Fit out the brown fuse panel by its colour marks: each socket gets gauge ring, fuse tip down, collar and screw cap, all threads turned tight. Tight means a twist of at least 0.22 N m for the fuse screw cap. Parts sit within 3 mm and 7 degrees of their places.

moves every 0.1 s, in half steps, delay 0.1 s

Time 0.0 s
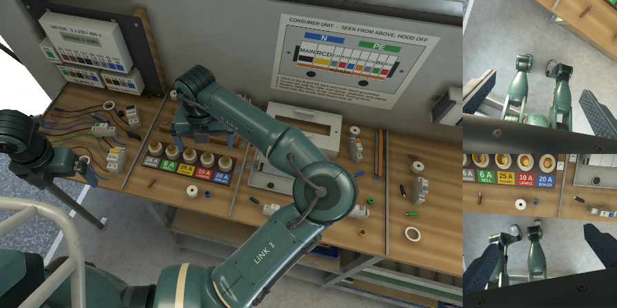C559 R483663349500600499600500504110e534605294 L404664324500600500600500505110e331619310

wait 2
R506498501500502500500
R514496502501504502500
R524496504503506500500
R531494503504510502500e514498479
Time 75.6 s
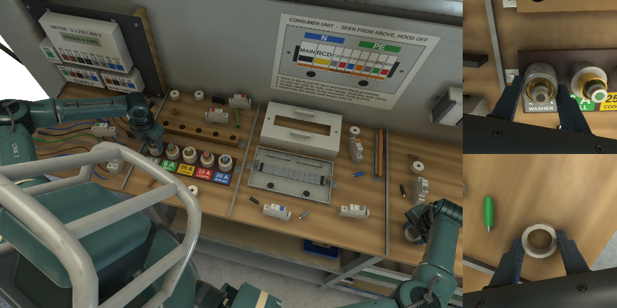C559 R636736314511599504538500408043e582658258 L431727391500600500587500451043e365649361

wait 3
R500480500 L500500500500500500510
R500452500
R500414500
R497390500500498500500 L500496500
R487386503500496500500 L500478500
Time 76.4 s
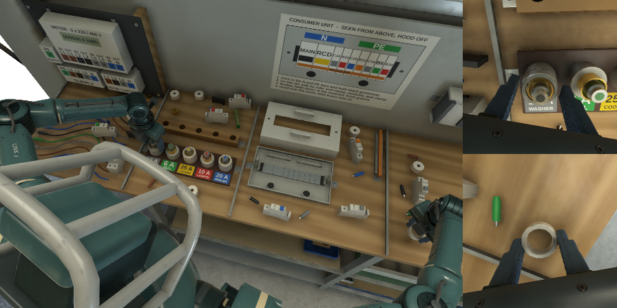C559 R636727314511599505539500408043e583654255 L431727391500600500587500451053e365649361

R470404511500492500500 L498454501
R436440526500490500500 L495424507503492500500
R406472540500488500500 L484408515504484499503
R382492549500486500500e499488493 L459426541506478498500
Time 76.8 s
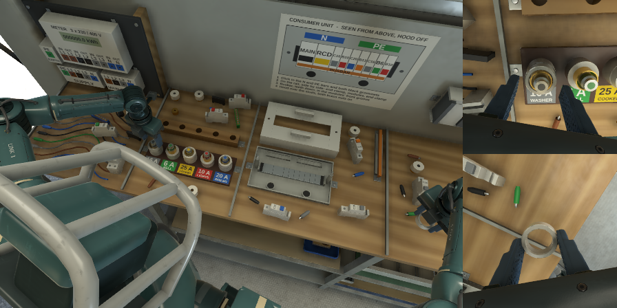C559 R629707316511599505543500410043e584646250 L430718391500600501588500453053e364646360

R375498552500486500500e499488506 L432456565507474497500
R371500553500486500500 L413482586507472497500
R372500552498486501500 L403494593507470497500
R373500553500486503500 L399500597509468498500e484500487
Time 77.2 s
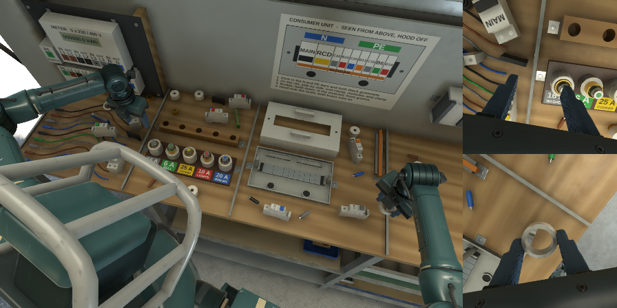C559 R604706327511599506552500414043e584645250 L418707403502600506595500469056e357644356

R373502553501486502500 L399500597510468500500e493500495
R372502552500484500500 L400498599512470498500e503502503
R372500552500484500500 L400500596510470500500e511500507
R372500555500486500500 L403510593511470501500
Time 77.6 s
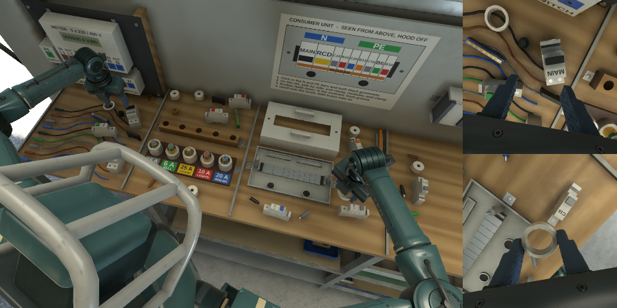C559 R574706339510599507562499421043e582644263 L394707426501599513600499494056e356644355

R373500553501486502500 L414524585510472502500
R373500553500486503500e465492584 L438556560507478502500
R372500552498486501500 L465582536506486501500
R372500552500486500500 L487584516
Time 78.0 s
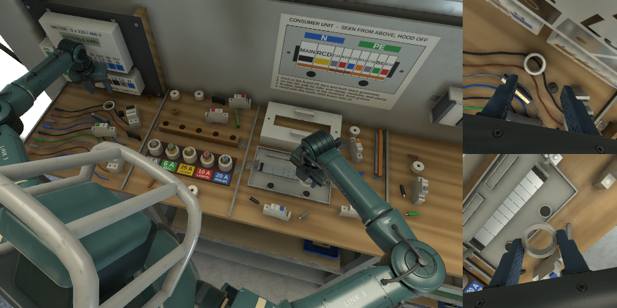C559 R551706349509599508568500427043e577643276 L379712440498598518599500511056e361647359

R372500552500486500500 L498564507503498500500
R375500552501486502500 L503534500
R373500553501486502500 L502512499501500502500
R372500552501486502500
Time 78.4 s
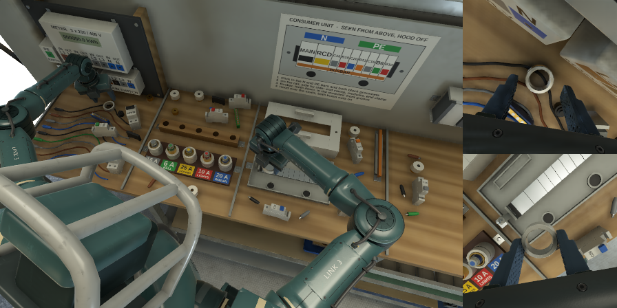C559 R521706361508599509576500435043e561644300 L378726442498598520599500514056e364653360

R372500552500484500500 L500500500
R374500550502484499500
R377502551502486499500
R388518546501488502500
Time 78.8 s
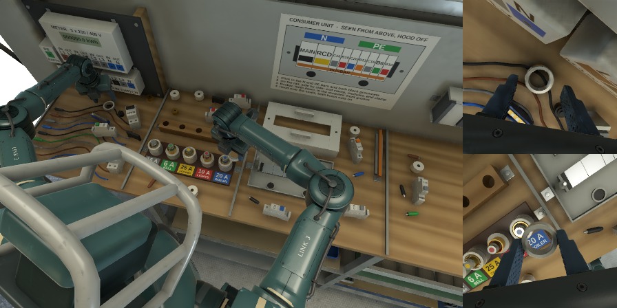C559 R497706370507599509582499443043e545644311 L378726442497598520599500514056e364653360

R408536538501488502500
R444548522501490502500
R476548512
R495532504500498500500
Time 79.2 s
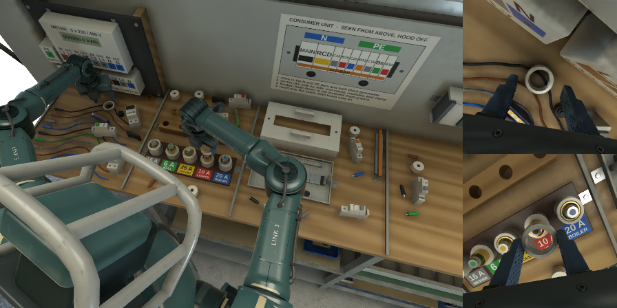C559 R478713378506599510586500450043e527649319 L378726442497598520599500514056e364653360

hold
hold
hold
hold
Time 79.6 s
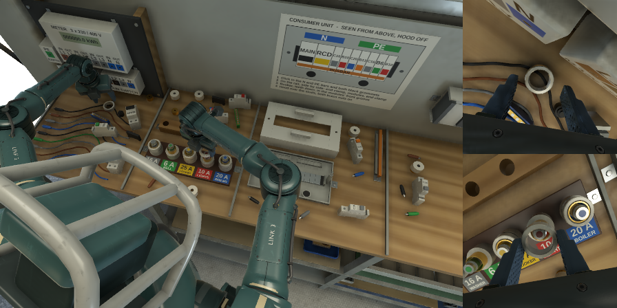C559 R477717378506599510587500451043e525651319 L378726442497598520599500514056e364653360

R501516502 L500514500e505498503
R501530502 L500526500
R500534500 L500534500
R500528500 L502536499
R500524500 L502532499
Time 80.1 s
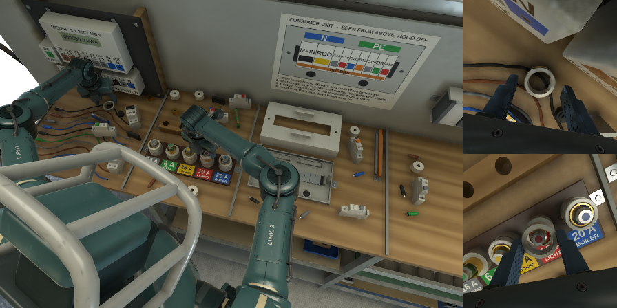C559 R477721379506599510587500451043e525653319 L378730442497598520599500513056e365654361

R500522500 L500522500500500500460
R500520500 L500512500500500500460
R498518501 L500504500500500500460
L500502500500500500460
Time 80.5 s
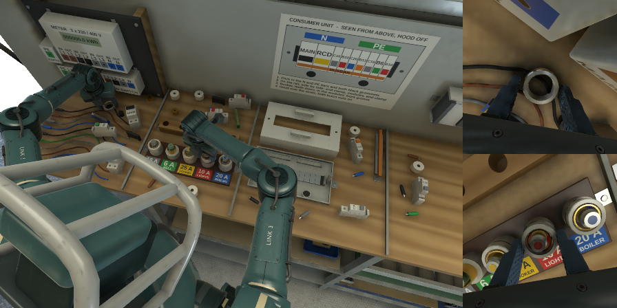C559 R477727378506599510587500451043e524656319 L378735442497598520599500513044e366656361

R500504500 L500502500500500500490
L500502500500500500490
L500502500500500500490
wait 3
R500500500500500500510 L500482500
